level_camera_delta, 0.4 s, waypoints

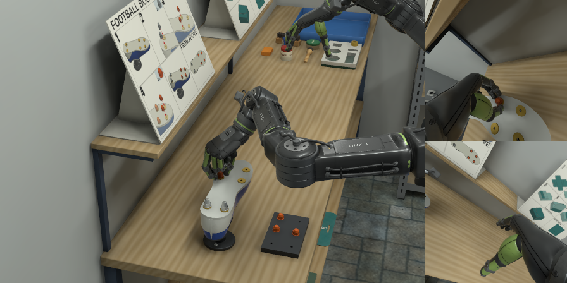R 273 713 1782, 0 100 0, -92 0 39, 96, tips 15 -12 123, 21 106 124, 4 106 125, -13 107 122, -28 104 102. L 18 932 1472, 0 100 0, 93 0 35, 19, tips 15 -30 124, 24 -63 125, 7 -63 125, -10 -42 63, -22 -41 56. Base. Camera 1074, 0 49 87, 100 0 0

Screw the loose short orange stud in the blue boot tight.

R500499499 L500500499500501500492t500496500i500505500m500504500r500501503l501502503 B500500500
